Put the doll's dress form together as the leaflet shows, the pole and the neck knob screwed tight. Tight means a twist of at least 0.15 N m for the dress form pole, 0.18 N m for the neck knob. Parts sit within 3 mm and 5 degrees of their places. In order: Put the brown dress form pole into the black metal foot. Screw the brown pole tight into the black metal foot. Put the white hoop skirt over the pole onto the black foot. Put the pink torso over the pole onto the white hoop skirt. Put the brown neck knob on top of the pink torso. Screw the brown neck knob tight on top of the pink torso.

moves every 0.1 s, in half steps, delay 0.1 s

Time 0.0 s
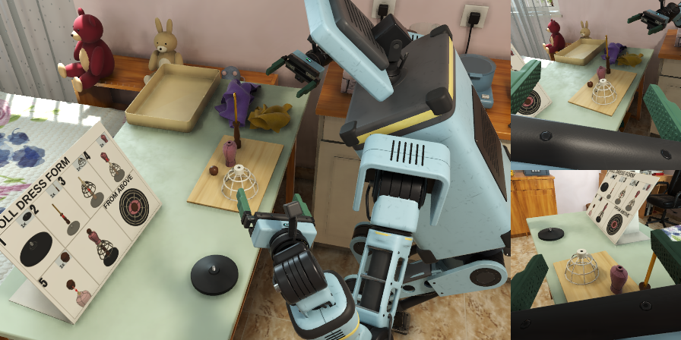C541 R518696579433507426428473564110e624704652 L505673438478506597593532519110e554737391

hold
R500496500 L500496500e506494495
R500486500e500494497 L502486499e516478487
R502472499e500488497 L502472499e522464482
R502460499e499478496 L503462500e521452481
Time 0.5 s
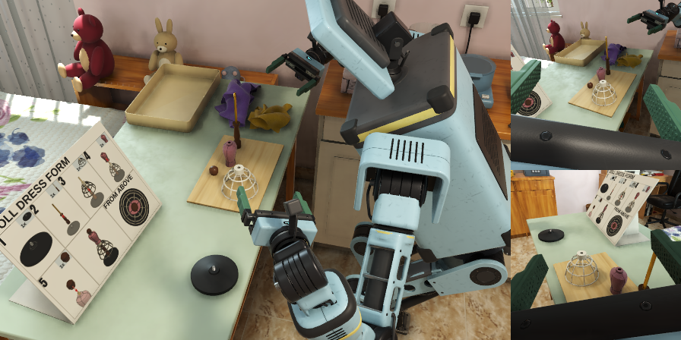C541 R518693579433507426428473564110e624703652 L506671438478506597593532518110e556735390

R500450500501500502500e499468498 L501452502501500502500e516446482
R500450500e499466498 L500448500e510444484
R500456500e499468498 L499456498e508450488
R500460500e499472498 L500462500e507456492
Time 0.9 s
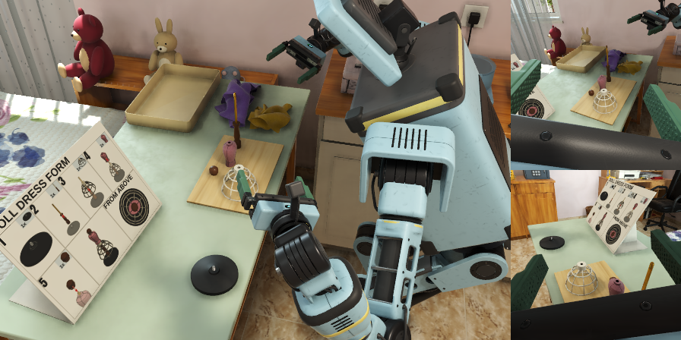C541 R518683579433507426428472563110e623697652 L506660438478506597593533519110e559723386

R500462500e500472497 L500464500e506460495
R498462501e500470497 L500460500e505458496
R500462500e499470496 L500460500e505456496
R500458500e499468496 L500458500498500501500e506454495
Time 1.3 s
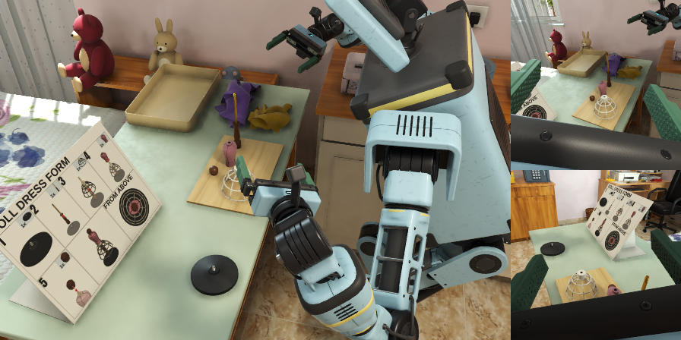C541 R518675579433507427428472564110e623690651 L506653438478506597593532519110e560714384

R500456500e499466496 L500458500e506452495
R500456500e499464496 L500456500500500500500e506452495
R500458500e499466496 L500456500e506452495
R500460500e501468494 L500458500e509454495
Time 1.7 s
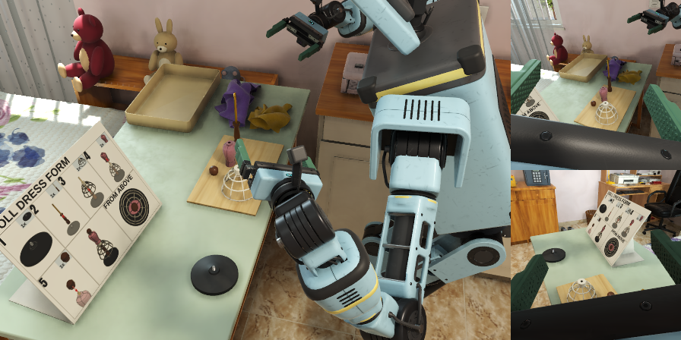C541 R518664579433507427428472564110e623683650 L506642438478506597593533519110e562703383

R500466500e501472492 L500466500e512458498
R500478500e504478489 L498476501e514464501
R498492501499500498500e502492490 L497490500499500498500e513478500
Re499502496 L497500500e506490498
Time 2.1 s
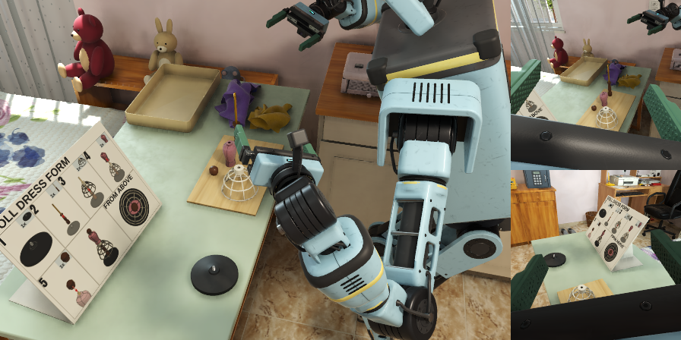C541 R518658579433507426428473563110e623677648 L506635438478506597593533519110e564694383

hold
R500496500
hold
hold
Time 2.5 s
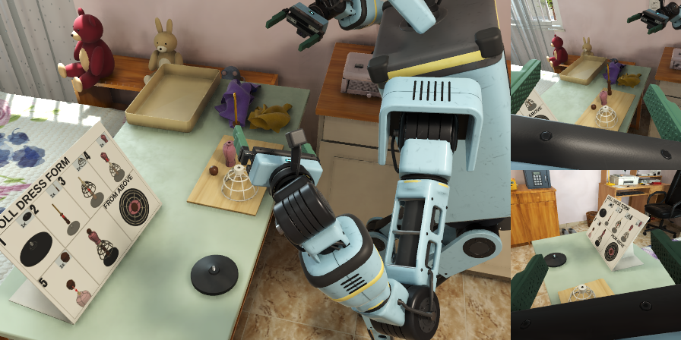C541 R518658579433507426428473564110e623677648 L505636438478507597593532518110e565693382

B501499495
B502495481
R500500500 B504490464
B505486451
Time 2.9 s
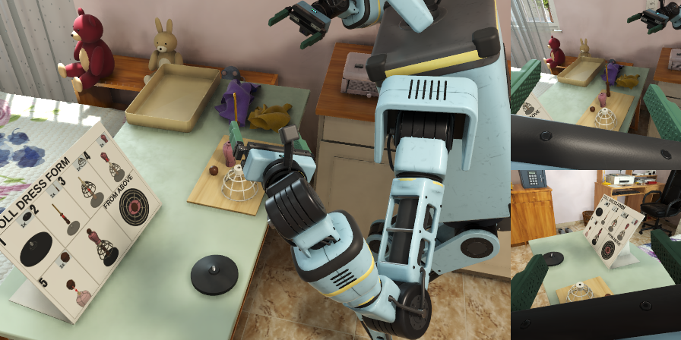C541 R521658584430507429430473566110e626677648 L503636443482506598593532515110e562693385

B506485445
B506487449
B504490461
B502494480
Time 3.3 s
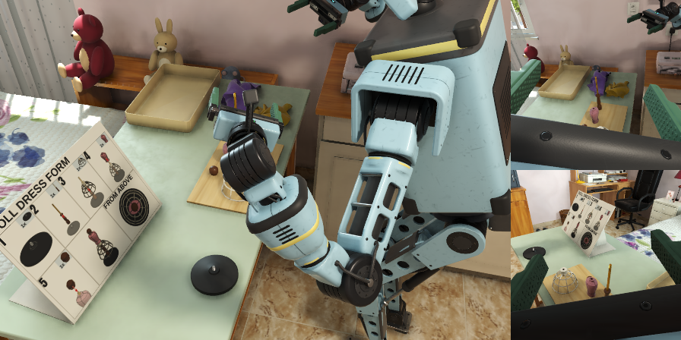C541 R534658604420507441441473577110e648677651 L494635469498507600595532500110e543693401

hold
hold
hold
hold
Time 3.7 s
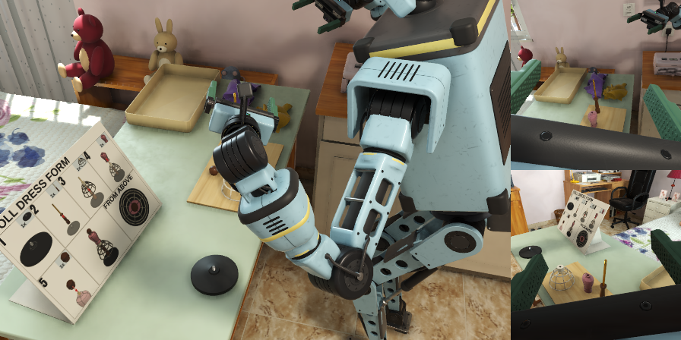C541 R536658607418507443443473578110e653677652 L493635472500507600595532498110e539693405

hold
hold
hold
L500502500
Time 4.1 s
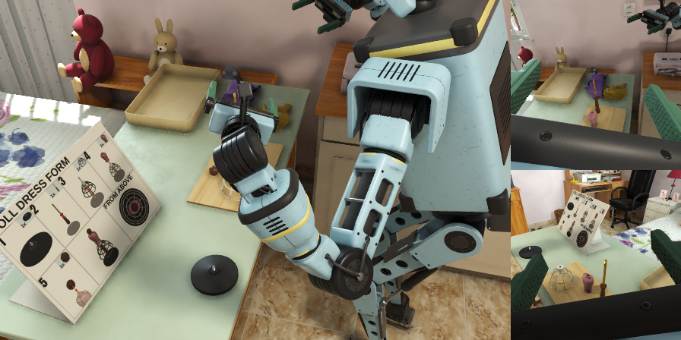C541 R536658607418507443443473578110e653677651 L493635472500507600595532498110e539693405

L500506510496502501500
L499512524493504503500
L497520544485506507500
L495532561478510510500
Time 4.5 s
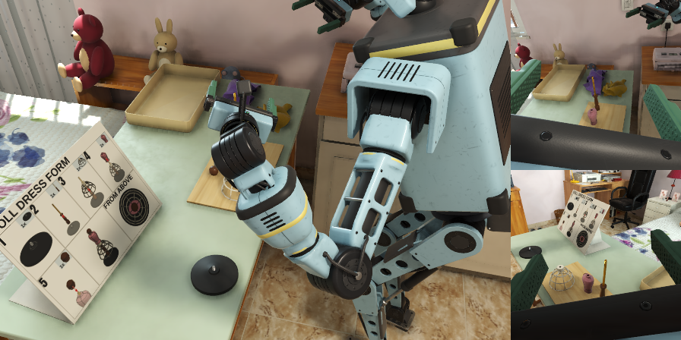C541 R536658607418507443443473578110e653677651 L493638476502511599594534495110e538692404

L496540575473512511500
L496540578473514511500
L496526549482508509500e468470502
Le479514522
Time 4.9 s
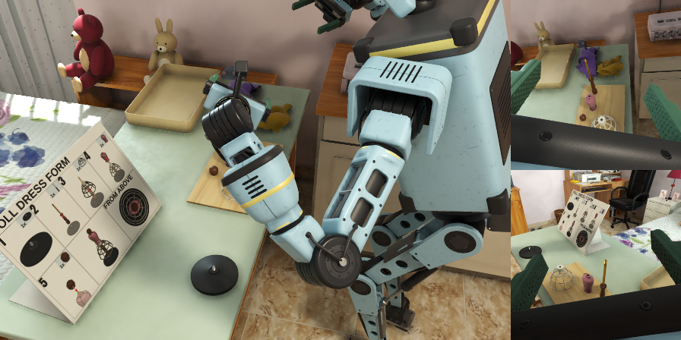C541 R536658607418507443443473578110e653677652 L492646491509530595590539479110e532682401

L500500500500500500500e483532529
Le482532532
Le482532535
L498512520493502503460e477510526
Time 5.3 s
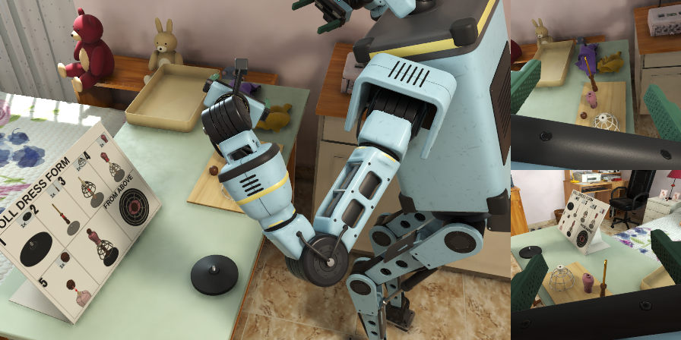C541 R536658607418507443443473578110e653677651 L492646492509531595589540478110e528686407

L496530555481508508460e461480519
L495542579470514511460e445458518
L492546586469514512460e435464540
L492546586469514515466e431474558
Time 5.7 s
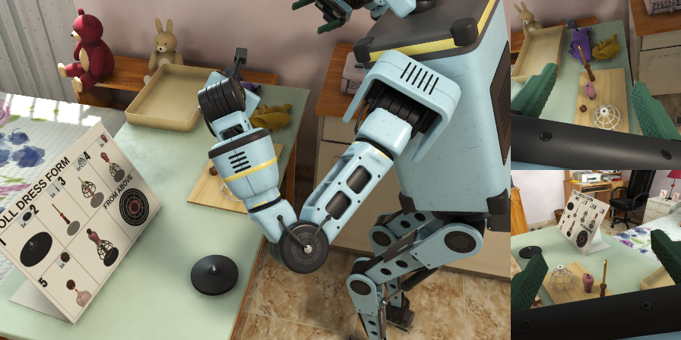C541 R536658607418507443443473578110e653677651 L491653504514547587584541465071e519683412

L494546585469514515500e431476571
L492546586470514514500e433480583
L491546584470514514500e440478588
L491544584467514514500e446478595
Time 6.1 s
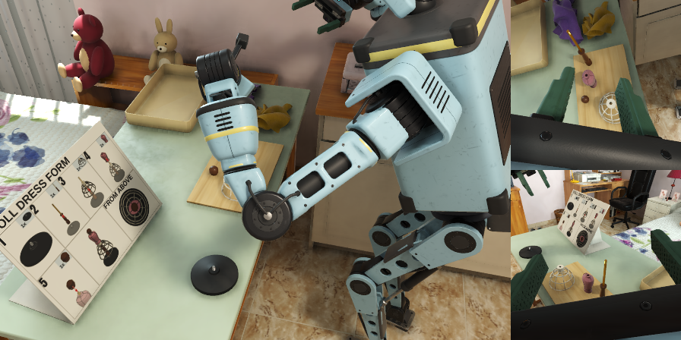C541 R535658607418507443443473578110e653677652 L490664523517567572575539447045e504678428

L491544584467514514500
L491546584470514514500
L493544583470514514500
L493544583469514515500e477468601
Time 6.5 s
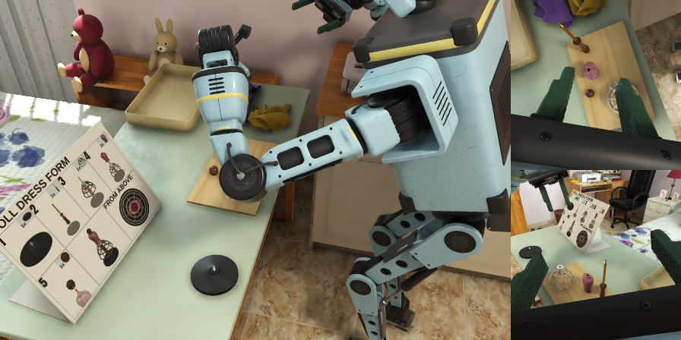C541 R535658607418507443443473578110e653677651 L488674541516584552564531430045e494674450

L493544583469514515500e481456598
L493542580469514512500e487450595
L491542582469514512500e497448601
L490544583470514514500e508458609
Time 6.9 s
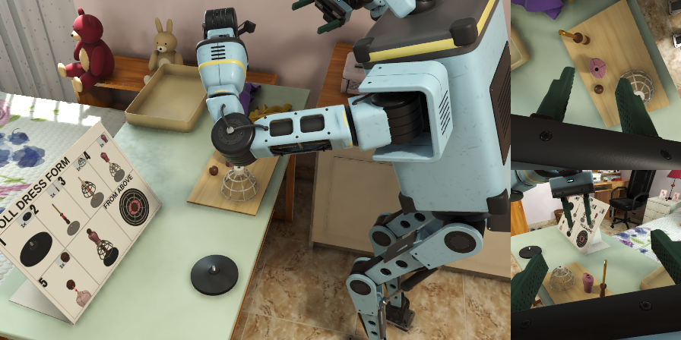C541 R535658607418507443443473578110e653677652 L486684559511595528553518417045e490665472

L493544580470514514500
L494544572473514511500
L494538559480512511500
L496534539486508509500
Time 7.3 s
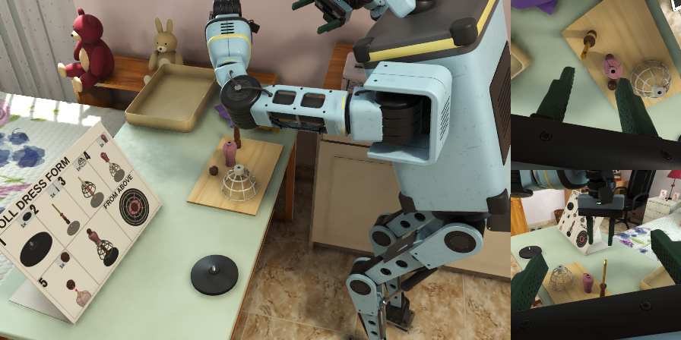C541 R536658607418507443443473578110e653677652 L484694576503600506543504410045e494658496

L498524523491504505500
L500516510
L501506504
hold
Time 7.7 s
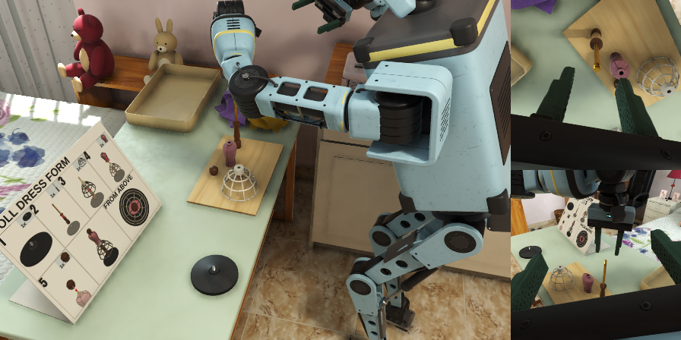C541 R536658607418507443443473578110e653677652 L483698580500600500540500408045e498657506

hold
L500508500
L499520498
L500536497501500502500
L500550497
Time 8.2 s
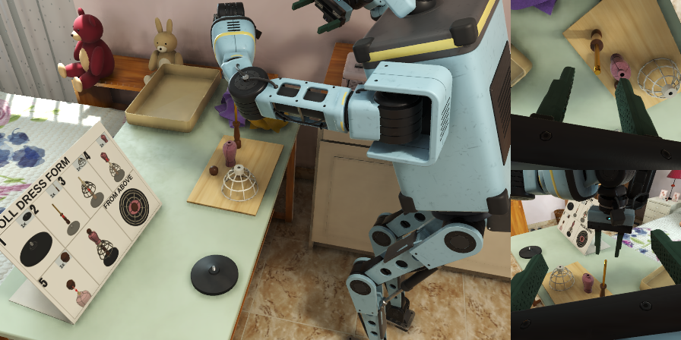C541 R536658607418507443443473578110e653677652 L483700580500600500540500408045e498658505

L502560499
L498562501
L500554500
L500542500
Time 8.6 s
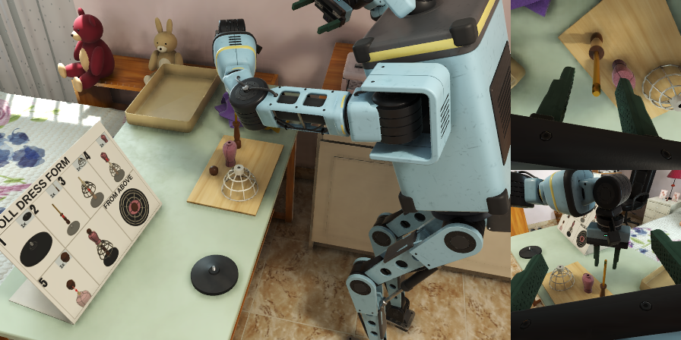C541 R536658607418507443443473578110e653677652 L483711580499600500540501408045e499665504

L500528500
L500516500
hold
hold
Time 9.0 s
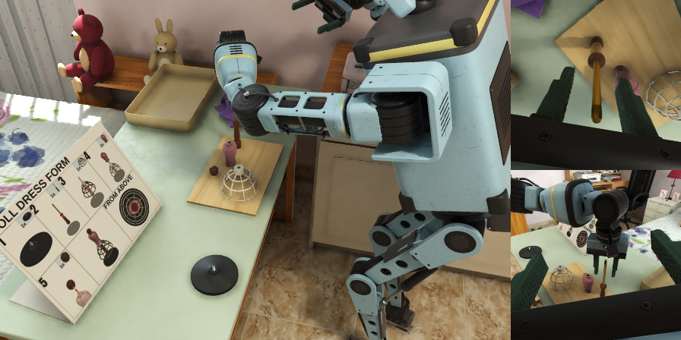C541 R536658607418507443443473578110e653677652 L483719580499600501540501408045e500668504

L501500502500500500460
L500500500500500500460e497492500
L500500500500500500463
hold
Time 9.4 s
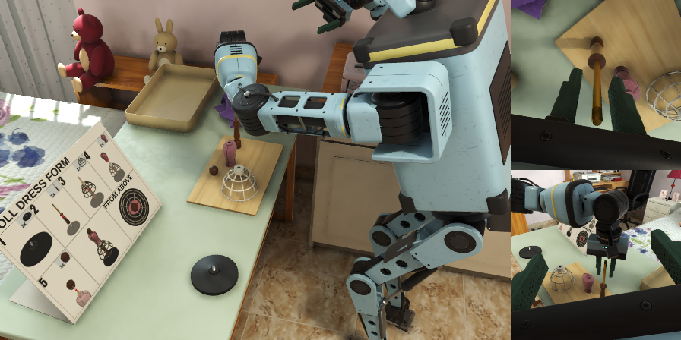C541 R536658607418507443443473578110e653677652 L483719580499600500540501408022e499668504

hold
hold
hold
L498494501
L500484500
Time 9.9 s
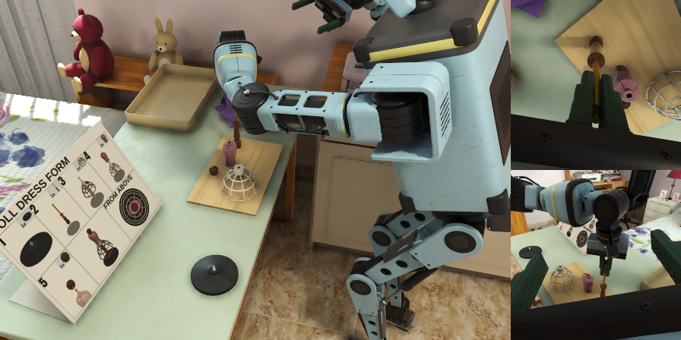C541 R536658607418507443443473578110e653677651 L483719580499600500540500408007e499667504

R500500500 L500470500
L500464500
L498470501
L500482500
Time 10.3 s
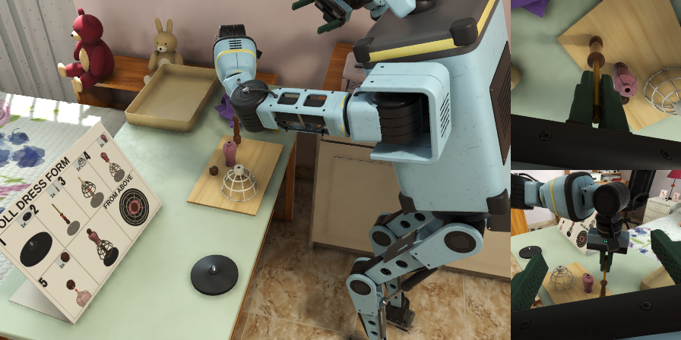C541 R536658607418507443443473578110e653677651 L483714580499600501540501408007e499665504

L500490500
L500496500
hold
hold
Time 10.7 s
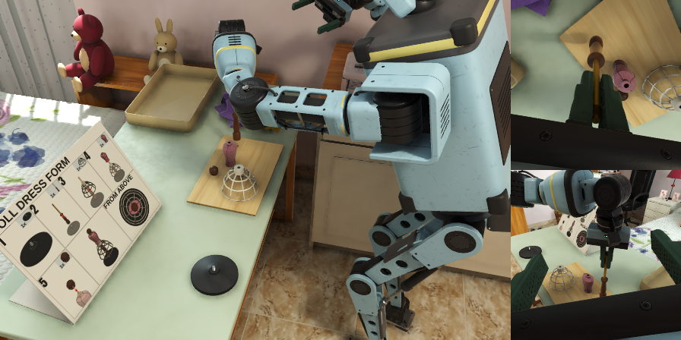C541 R535658607418507443443473578110e653677651 L483711580499600501540501408007e498664504

L507496492500496500500
L516490482500492500500
L528480465500488500500
L537474450500482500500e478502448
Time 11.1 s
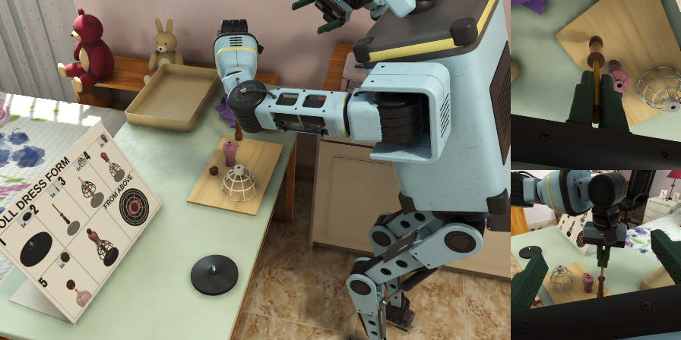C541 R535658607418507443443473578110e653677651 L486710577499600501544501410007e497664502

L542468435500476500500e471486433
L545466422500474500500e468470423
L542468412500474500500e472470417
L535468407500472500500e476468414
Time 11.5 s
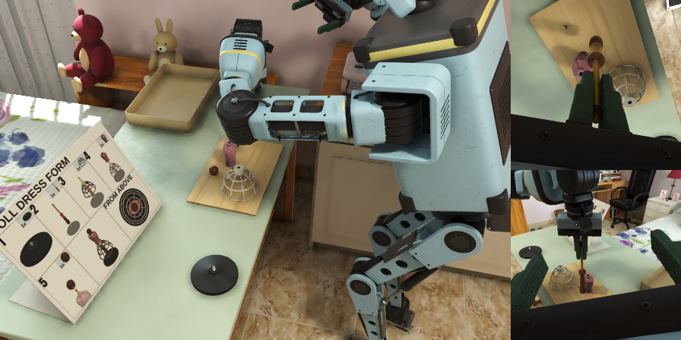C541 R536658607418507443443473578110e653677651 L495703562498600501559502419007e492662488

L526474405499472498500e483468409
L518478401499472498500e490478405
L508482398499472498500e498488402
L501488396499472498500e505494401
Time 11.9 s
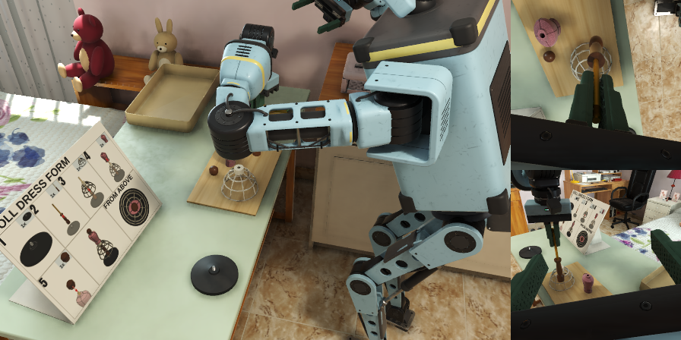C541 R536658607418507443443473578110e653677651 L501698540499600501575502433007e488656468

L493490395499472498500e512494395
L488494396500474500500e520494391
L481496397500474500500e528492392
L478500397499472498500e537492393
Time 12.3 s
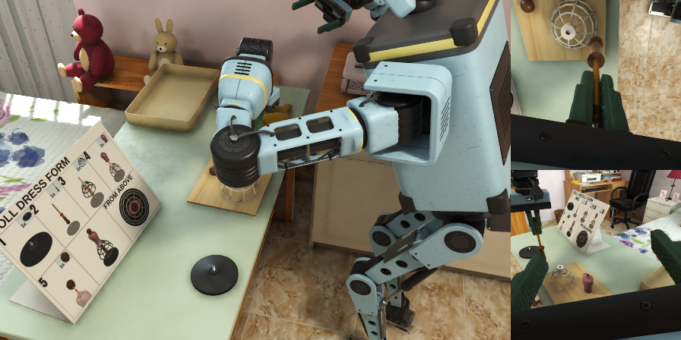C541 R535658607418507443443473578110e653677651 L499696517499600501587501450007e491654445

L473502401499472498500e545490397
L469508399500472500500e555488399
L466508401500474500500
L463510404500474500500
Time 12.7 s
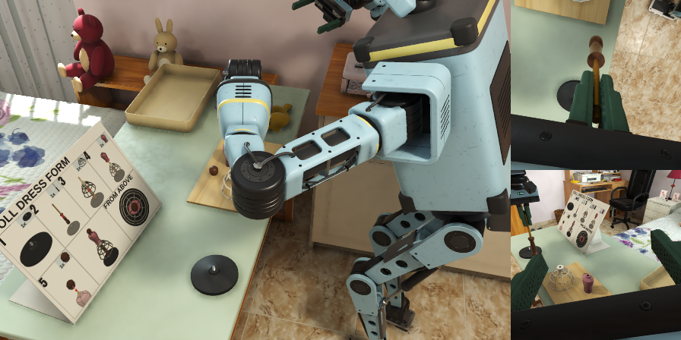C541 R536658607418507443443473578110e653677651 L493697495499600501595501470007e501652422

L462512405500472500500
L460514406500472500500
L457516406500474500500
L456518407497474500500
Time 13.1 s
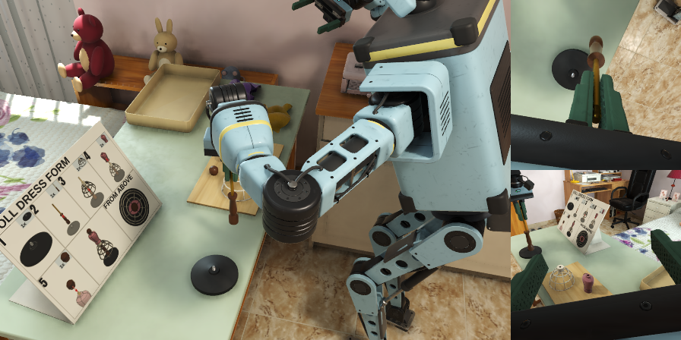C541 R536658607418507443443473578110e653677651 L484700474500600501600500490007e514649405

L458520413497474500500
L461522423500476500500
L467522437500482500500
L476520455500488500500
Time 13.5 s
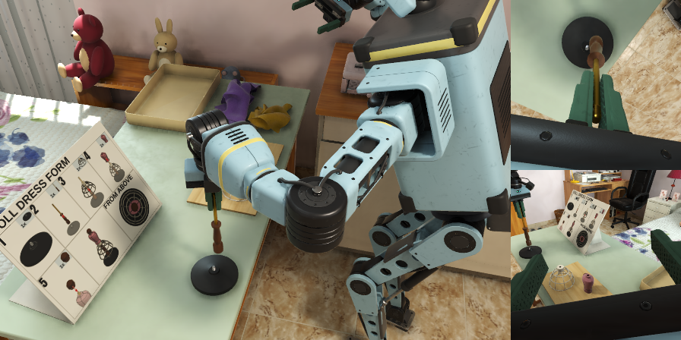C541 R536658607418507443443473578110e653677651 L475704456500600500600500509007e524646397

L488516476500492500500
L495510491
hold
hold
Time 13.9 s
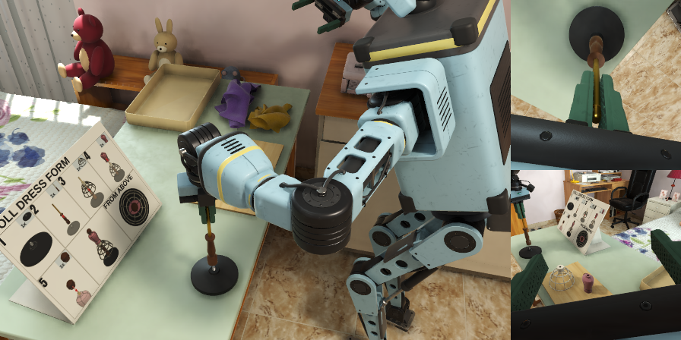C541 R536658607418507443443473578110e653677651 L473708451500600501599500514007e526646396

hold
L500504500
L500510500
L502514499
L502516499
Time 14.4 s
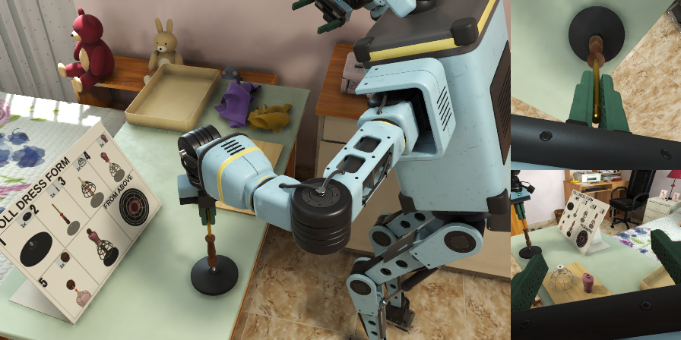C541 R536658607418507443443473578110e653677651 L473709451500600500599500514007e526646396

L500516500
L500514500
L500514500
L500512500
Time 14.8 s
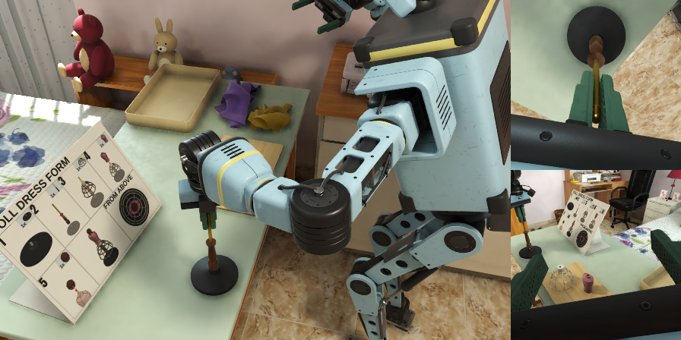C541 R536658607418507443443473578110e653677651 L473712451500600500599500514007e526646396

L500508500
L500506500
hold
hold
L500506500500544500500
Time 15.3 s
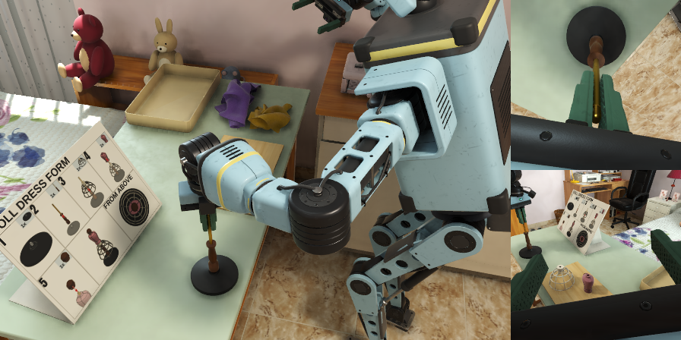C541 R536658607418507443443473578110e653677651 L473714451500600500599500514007e526646396

L500506500500586500500
L500506500500600500500
L500506500500604500500
L500506500500606500500
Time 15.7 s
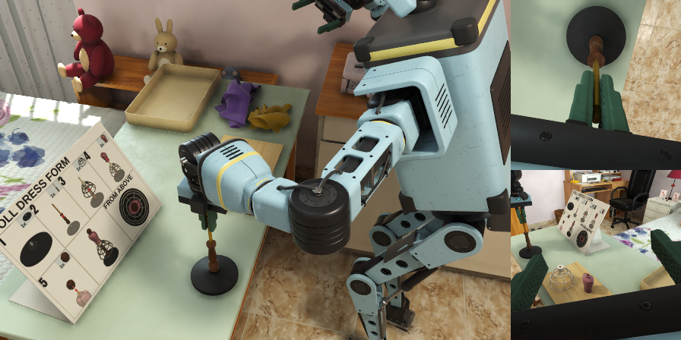C541 R536658607418507443443473578110e653677651 L473714451500600500589500454007e525646396

L498506501500604500500
L498506501500604500500
L498506501500604500500
L498506501500604500500
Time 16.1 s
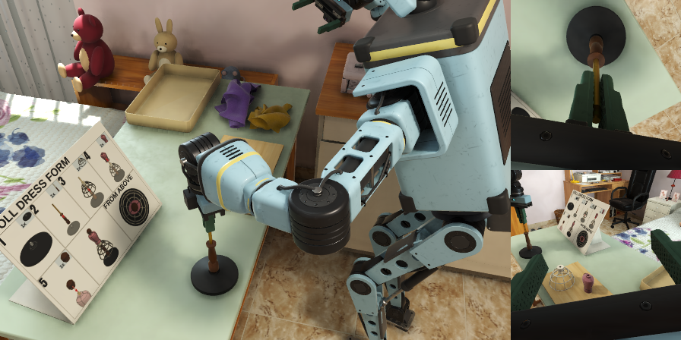C541 R536658607418507443443473578110e653677651 L473714451500600501531500405007e525646396

L498506501498604501500
L500506503498604501500
L500506503498606501500
L500506503497606500500
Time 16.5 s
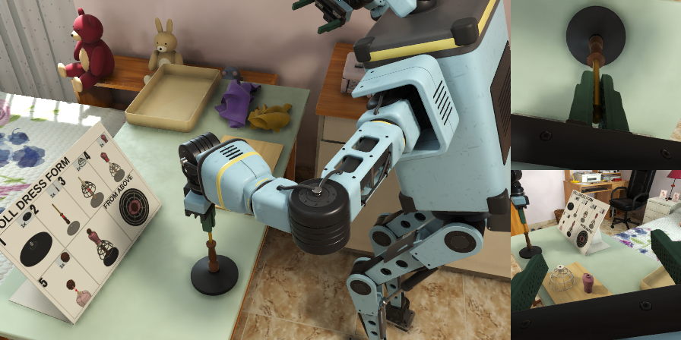C541 R536658607418507443443473578110e653677651 L473714451500600501454501411007e525646396

L500506503497604500500
L501506502498602501500
L501506502498604501500
L501506502497606500500
